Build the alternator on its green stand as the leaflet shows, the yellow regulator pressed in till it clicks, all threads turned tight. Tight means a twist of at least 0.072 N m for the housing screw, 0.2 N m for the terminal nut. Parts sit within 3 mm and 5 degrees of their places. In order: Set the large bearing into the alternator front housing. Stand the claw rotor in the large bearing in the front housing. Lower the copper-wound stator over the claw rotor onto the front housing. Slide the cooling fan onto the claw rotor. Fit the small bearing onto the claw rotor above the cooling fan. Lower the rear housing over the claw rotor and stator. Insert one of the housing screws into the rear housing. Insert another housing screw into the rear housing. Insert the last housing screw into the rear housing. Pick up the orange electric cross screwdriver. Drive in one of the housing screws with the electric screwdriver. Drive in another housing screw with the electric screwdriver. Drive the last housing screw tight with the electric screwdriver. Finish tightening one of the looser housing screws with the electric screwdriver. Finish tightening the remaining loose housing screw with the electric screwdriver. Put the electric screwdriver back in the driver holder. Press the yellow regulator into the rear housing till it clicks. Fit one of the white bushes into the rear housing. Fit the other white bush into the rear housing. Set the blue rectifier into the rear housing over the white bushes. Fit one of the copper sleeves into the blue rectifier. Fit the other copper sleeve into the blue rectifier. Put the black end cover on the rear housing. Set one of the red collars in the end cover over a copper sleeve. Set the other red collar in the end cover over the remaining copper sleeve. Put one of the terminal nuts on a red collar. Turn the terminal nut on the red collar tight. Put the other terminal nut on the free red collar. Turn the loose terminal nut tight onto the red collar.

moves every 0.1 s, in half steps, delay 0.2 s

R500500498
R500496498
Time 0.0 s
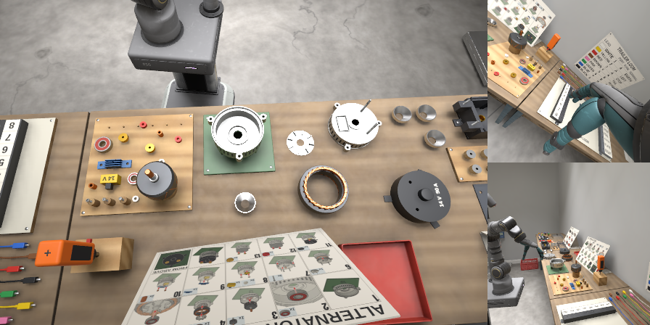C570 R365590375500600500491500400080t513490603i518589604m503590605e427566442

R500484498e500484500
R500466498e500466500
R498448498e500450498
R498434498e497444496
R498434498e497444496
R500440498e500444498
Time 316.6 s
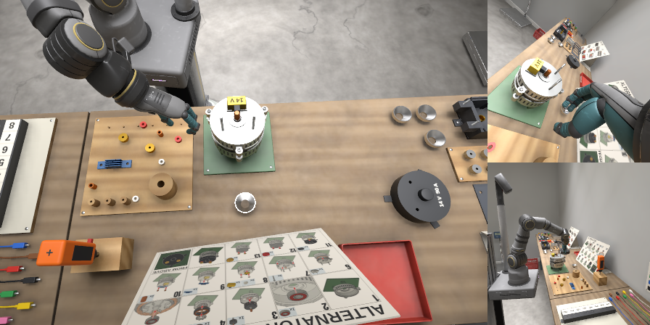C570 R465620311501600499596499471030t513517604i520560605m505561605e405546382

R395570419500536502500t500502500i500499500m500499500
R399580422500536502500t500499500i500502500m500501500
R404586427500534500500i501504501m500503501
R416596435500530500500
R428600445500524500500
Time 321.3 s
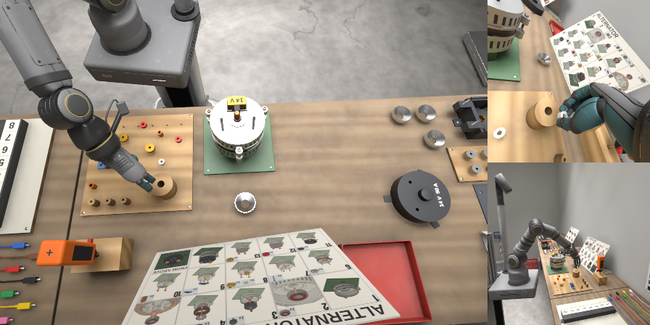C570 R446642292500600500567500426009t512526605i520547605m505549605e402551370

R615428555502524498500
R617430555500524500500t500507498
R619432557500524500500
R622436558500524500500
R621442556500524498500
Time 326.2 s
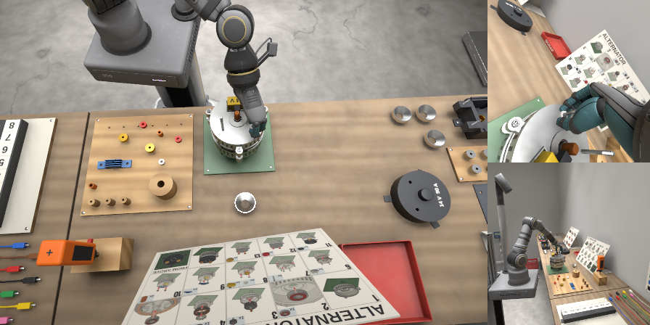C570 R506633320496600501532502405009t513527604i520548606m505549605e436551380

Rt500499500i500501500m500501500
Rt500498499i500502499m500502499
Rt500498499i500503499m500503499
Rt500497500i500503500m500503500
Rt500494500i500509500m500507500
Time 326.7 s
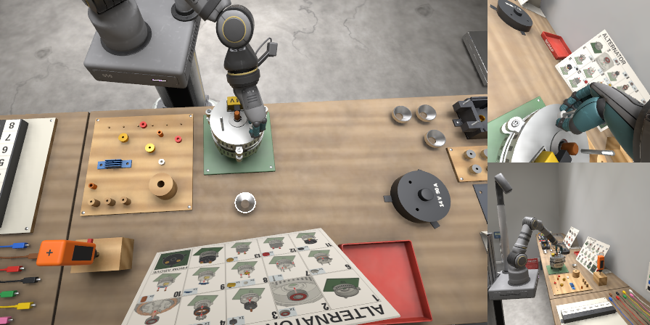C570 R506633320496600501532502405013t513525604i520550605m505550605e436551380

Rt500497500i500507500
hold
hold
hold
hold
hold
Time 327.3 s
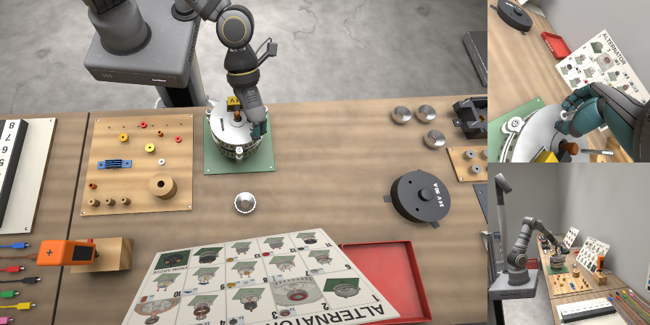C570 R506633320496600501532502405025t513521604i520558605m505558605e436551380

R498476498
R498452498t500499500i500501500m500501500
R498420498
R496402499500502498500
R484402499500508498500
R465416496500516498500
R434450491500530500500
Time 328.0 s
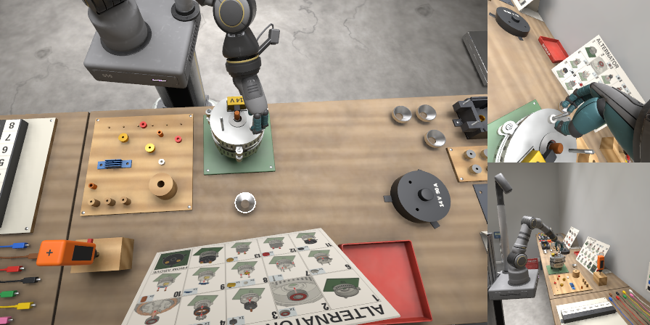C570 R506622320496600501532502405026t513520604i520559605m505559605e433549382

R406484484500544500500
R383520479500556498500
R371544479500562498500
R367562480500564498500
R369572480498562498500
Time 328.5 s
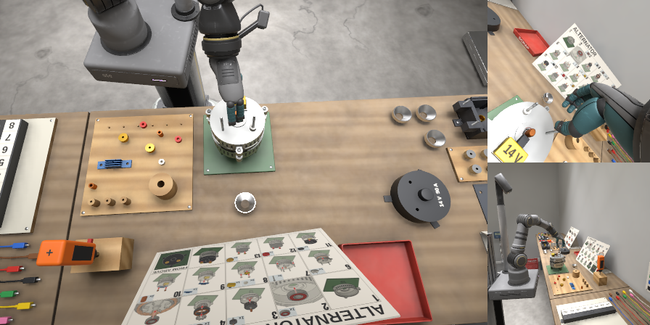C570 R492613318498600501509501400026t513520604i520559605m505559605e427545388

R373578479498560498500
R377584480498560500500
R383592481498558500500
R389600482500554500500
R404606484498546500500
